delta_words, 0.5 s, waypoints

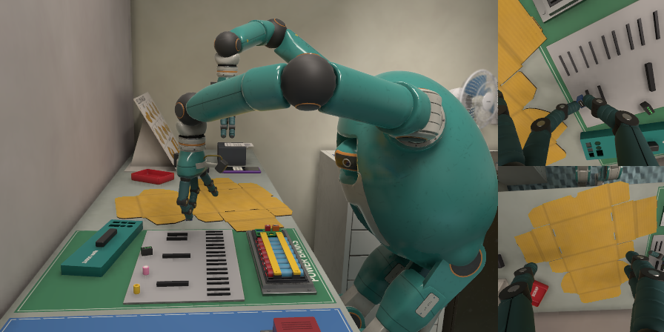R -61 177 1286, 0 100 0, 10 0 -99, 126, tips 0 -75 146, 12 74 147, -12 74 147. L -122 326 978, -1 100 5, -34 4 -94, 51, tips 0 11 146, 12 -106 126, -12 -8 146. Base. Camera 386, 1 22 98, 100 -3 0

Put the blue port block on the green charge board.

R up 1 tipaway 0 L right 130 up 1 near 8 cw 7 close 14t500494498i500500500m500509497 B500500500
